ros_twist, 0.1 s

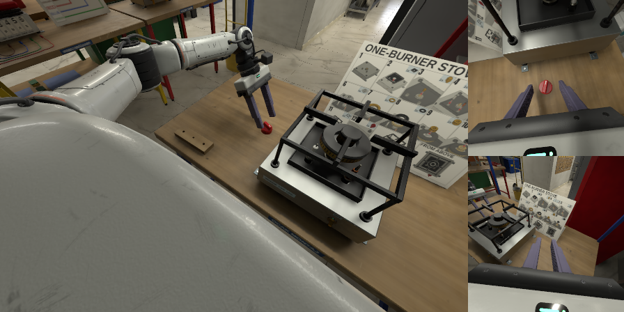R 456 -335 1113, 73 39 -56, 47 -88 0, 26. L 579 262 856, -1 -50 -87, -100 1 0, 68. Base. Camera 127 46 1296, 46 37 -81, 63 -78 0

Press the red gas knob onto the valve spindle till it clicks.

right_twist: {linear: {x: 0.000, y: 0.000, z: 0.000}, angular: {x: 0.00, y: 0.00, z: 0.00}}
right_gripper: {position: 0.026}
left_twist: {linear: {x: 0.000, y: 0.000, z: 0.000}, angular: {x: 0.00, y: 0.00, z: 0.00}}
left_gripper: {position: 0.068}
cmd_vel: {linear: {x: 0.000, y: 0.000}, angular: {z: 0.00}}
